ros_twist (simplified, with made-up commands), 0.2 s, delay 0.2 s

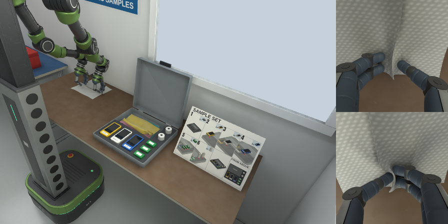R 448 25 14, 5 -1 -100, 100 -3 5, 0, tips 0 -6 141, 12 9 144, -12 10 144. L 439 215 17, 4 0 -100, -100 3 -4, 20, tips 0 18 144, 12 -20 146, -12 -20 146. Base. Camera -581 -1204 982, 70 40 -59, 55 -83 9

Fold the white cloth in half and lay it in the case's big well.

right_twist: {linear: {x: 0.000, y: 0.000, z: 0.000}, angular: {x: 0.00, y: 0.00, z: 0.00}}
right_gripper: {position: 0.000}
right_thumb: {thumb_x: 0.000, thumb_y: 0.000, thumb_z: 0.000}
right_index: {index_x: 0.000, index_y: 0.000, index_z: 0.000}
right_middle: {middle_x: 0.000, middle_y: 0.000, middle_z: 0.000}
left_twist: {linear: {x: -0.011, y: 0.002, z: -0.005}, angular: {x: 0.00, y: 0.00, z: 0.00}}
left_gripper: {position: 0.000}
left_thumb: {thumb_x: 0.000, thumb_y: -0.034, thumb_z: -0.016}
left_index: {index_x: 0.000, index_y: 0.034, index_z: -0.011}
left_middle: {middle_x: 0.000, middle_y: 0.028, middle_z: -0.011}
cmd_vel: {linear: {x: 0.000, y: 0.000}, angular: {z: 0.00}}
